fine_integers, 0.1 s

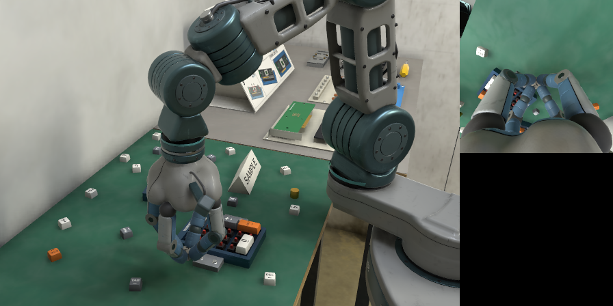R 472 34 56, 1 0 -100, 91 -41 0, 12, tips 0 -15 156, 15 0 156, 0 15 156, -16 0 156. Base. Camera 405 638 530, 0 -89 -46, -100 -1 1
47203,3419,5584,26323,17121,80,1151,0,-1535,15621,1459,0,15624,0,1516,15635,-1594,0,15606,0,0,0

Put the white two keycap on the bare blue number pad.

45128,1683,6640,22222,22220,72,0,0,-981,15342,490,0,15152,0,474,15133,-683,0,15173,5,1,4
